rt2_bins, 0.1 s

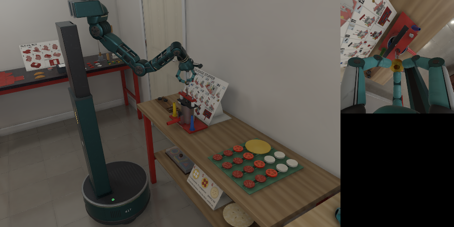R 477 -353 284, 0 0 -100, -99 -14 0, 25, tips 0 -23 136, 18 10 136, -16 9 136. Base. Camera -345 -1714 906, 40 79 -46, 88 -48 -5

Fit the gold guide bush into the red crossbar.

0 128 128 124 128 127 128 238 128 128 128 128 128 128 128 128 128 128 128 128
